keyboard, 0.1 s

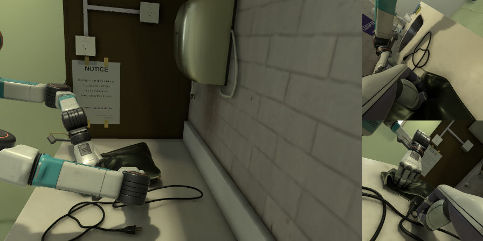R -142 467 749, -10 89 45, -19 -46 86, 0, tips 14 44 120, 21 54 121, 4 50 123, -12 52 120, -28 54 107. L -270 480 811, 15 98 14, -51 -5 86, 0, tips 12 -44 121, 22 -51 120, 4 -52 125, -13 -48 120, -28 -50 106. Camera 497, 2 28 96, 100 -8 0

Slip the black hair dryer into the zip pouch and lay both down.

R> a1 f2
